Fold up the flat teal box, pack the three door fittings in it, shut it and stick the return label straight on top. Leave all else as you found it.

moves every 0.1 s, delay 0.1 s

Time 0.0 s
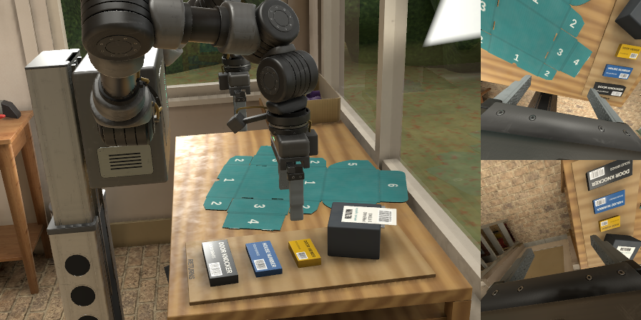C522 R513612477500600500493500600110e452529465 L492614594500600500508500400110e496528655

hold
R500497500 L500497500
R500490500e500491500 L500490500e500491500
R500481500e500482500 L500481500e500482500
R499474501e499475501 L499474501e499475501
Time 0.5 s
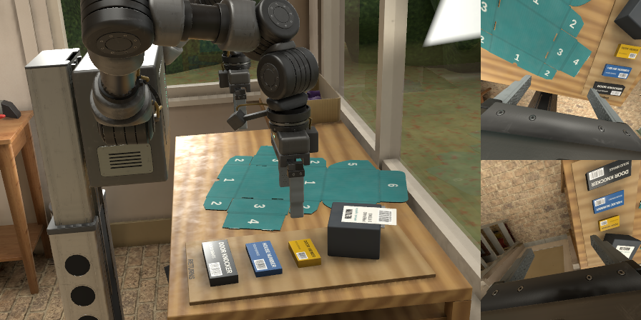C522 R513608477500600500493500600110e452526466 L492610594500600500508500400110e496524655

R499473501e499474502 L499473501e498475501
R499474501e499476501 L499475501e499476501
R500478500e501478499 L500479500e501478499
R501486500e502483497 L500486500e503483498
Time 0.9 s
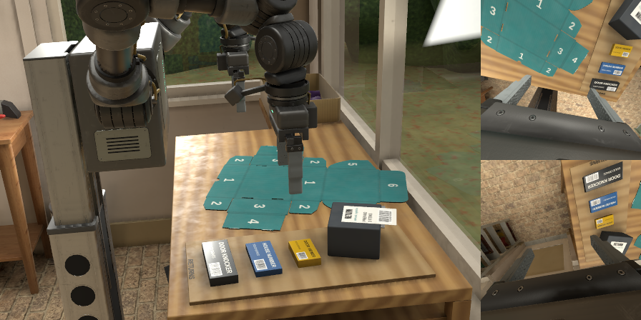C522 R513598477500600500493500600110e452516466 L492600594500600500508500400110e496515655

hold
hold
hold
hold
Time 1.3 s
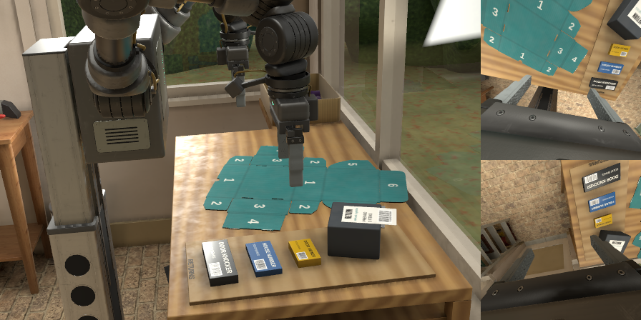C522 R513597477500600500493500600110e452514465 L492599594500600500508500400110e496513655

hold
L500500500
B492500507
B479500520
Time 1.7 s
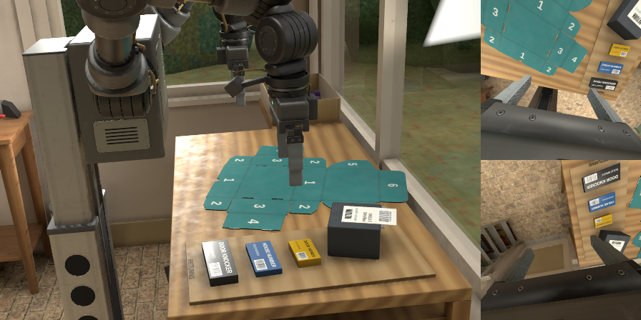C522 R513597477500600500493500600110e452514465 L492599594500600500508500400110e496513655

L498499501 B463499536
R494497502 B451498548
B443497554
B443497553
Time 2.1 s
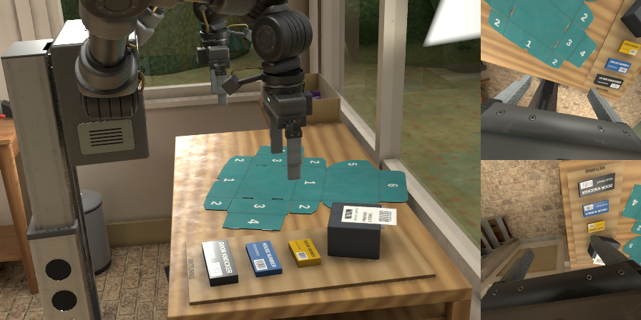C522 R510597487500600500482500598110e451514468 L476599600500600500519500402110e477513661

L500500500 B448498549
R503502498 B458498539
B472499527
L504501500 B488500511
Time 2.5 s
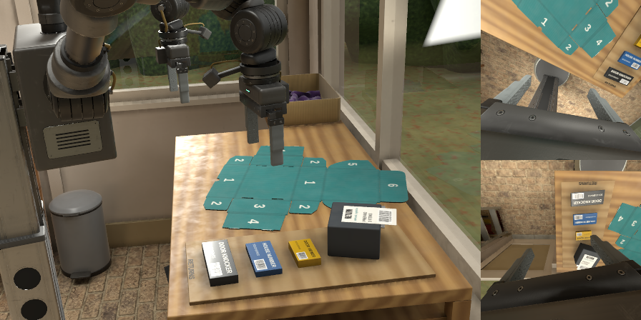C522 R503596498501600500468500595110e448514472 L453598606500600500533500406110e442513667

R503501501 L504501501
hold
hold
R498499499
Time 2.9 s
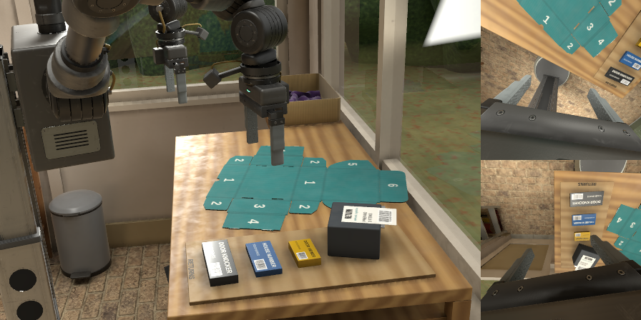C522 R504597498500600500468500595110e447514472 L454599606500600500533500406110e442513667

hold
hold
hold
L501500500
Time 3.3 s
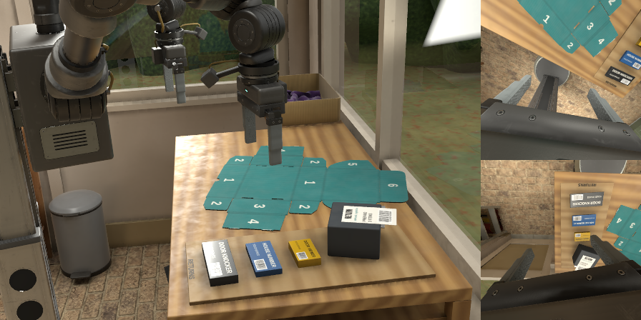C522 R503596498500600500468500595110e447514472 L453599606500600500533500406110e442513666

hold
hold
hold
R499500500
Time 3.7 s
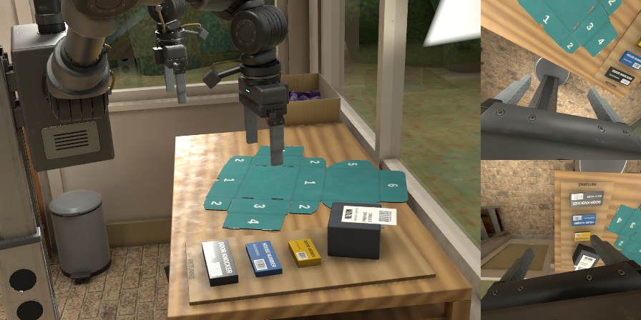C522 R503597498500600500468500595110e447514472 L453599606500600500533500406110e442513666

R499502498501499500500
R497504496502498500500
R495506493503498500500
R493509491504497499500
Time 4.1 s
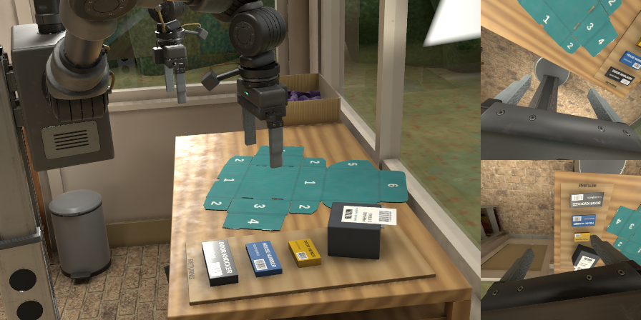C522 R502598497500600502466498594110e446516469 L453599606500600500533500406110e442513666

R492512490505496499500
R490516491506494499500
R489519492507493500500
R489523495508491500500
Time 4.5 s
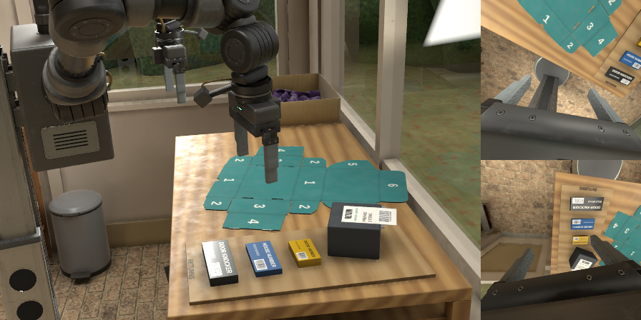C522 R499604493501599510460491591110e441524461 L453599606500600500533500406110e442513666

R488526498509489499500
R488530503510487498500
R488532509511485498500e494540479
R489534516512482497500e498545481
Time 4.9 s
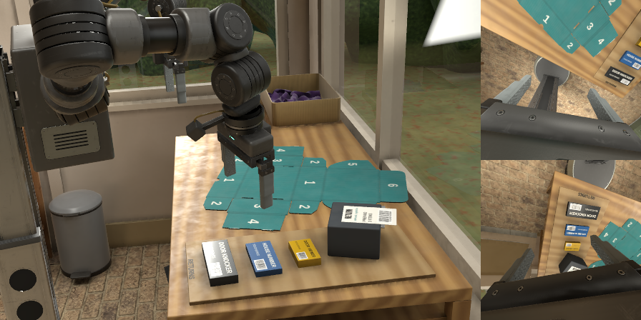C522 R494615494500597524445480581110e437537452 L453599606500600500533500406110e442513666

R491535523512480497500e503549483
R492536531513477496500e509552487
R493534539513475495500e515552492
R494531547513472493500e520552496
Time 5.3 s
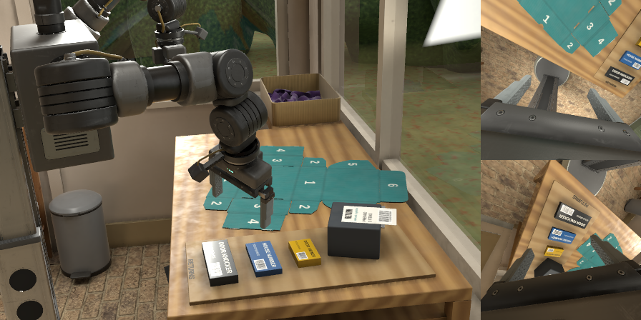C522 R491629505496592539422472557110e440557447 L453599606500600500533500406110e442513666

R494528553512469491500e527548503
R494523557512467490500e532543509
R494519559511465489500e537540513
R493514561511464488500e542534520 Le500500501
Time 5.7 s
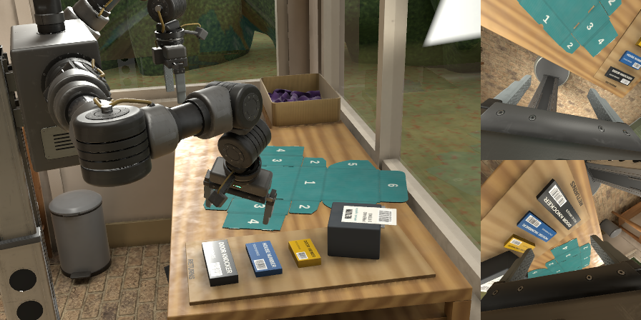C522 R489639526487586550403478513110e452575450 L453599606500600500533500406110e442513666

R493509560509463486500e545524525
R491505557508461485500e548515530
R490501552506461484500e546508533
R489499547505461483500e547499536
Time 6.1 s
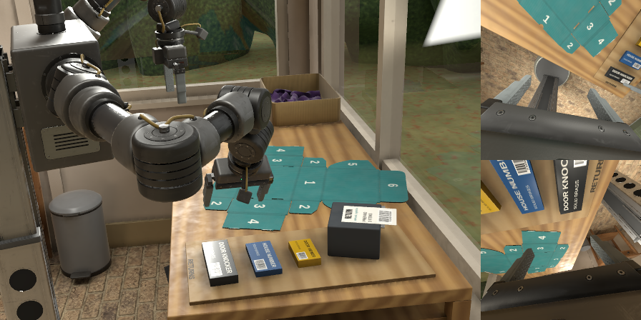C522 R486641546478584550405495468110e466582457 L453599606500600500533500406110e442513666

R490498541503461483500e545490539
R491497533501462483500e542483540
R492496527499463483500e538476541
R494496520498465483500e531470539
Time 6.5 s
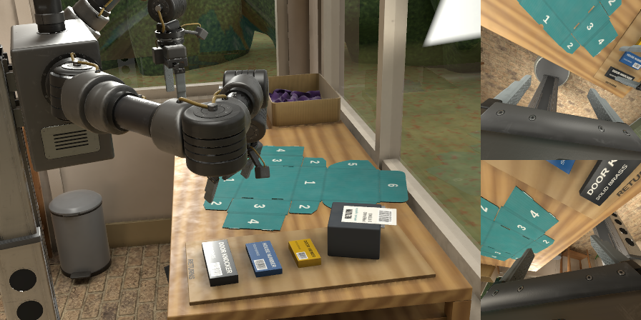C522 R482640562474589538441517421110e487577476 L453599606500600500533500406110e442512666

R497496514497466483500e526466537
R499495508496468484500e520463536
R501495503494471485500e516462535
R504494499493474486500e512464531
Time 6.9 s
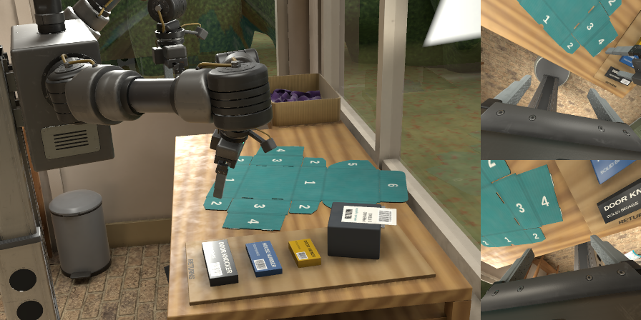C522 R481639566481595523484520403110e495563490 L453599606500600500533500406110e442513666

R506494497493476487500e508464529
R507493495493479489500e504466526
R507493493493482490500e501468523
R507493493493484492500e500472520
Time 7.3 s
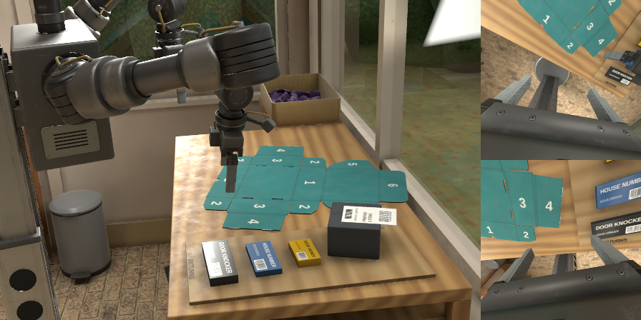C522 R484636565491599509516511402110e498550500 L453599606500600500533500406110e442513666

R507494493494487493500e498475517
R506495494495490494500e498481514
R505496495496493496500e498486510
R503497497497495497500
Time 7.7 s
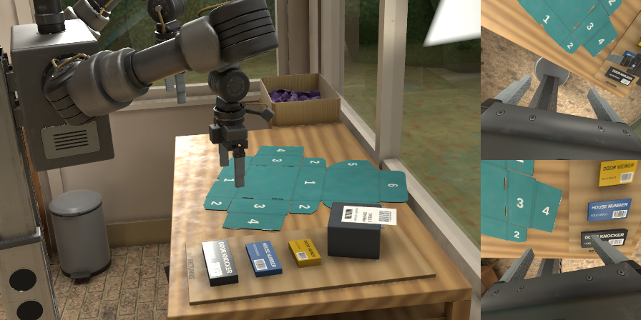C522 R486634562499600502531502405110e497542506 L453599606500600500533500406110e442513666

R502498498
hold
hold
hold
R509505507501504500460 L508512517500484500500
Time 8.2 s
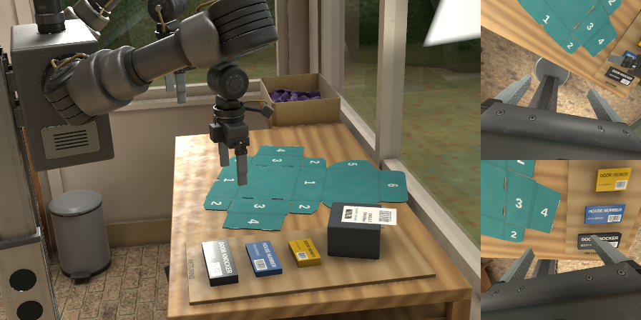C522 R487634562500600500533500406110e497541506 L453599606500600500533500406110e442513666

R519510514501508499460 L517524534500468500500
R527513519502510499460 L523531546500458500500
R528513521502510499460 L524531548500457500500
R527512520502511499460 L523531547500457500500
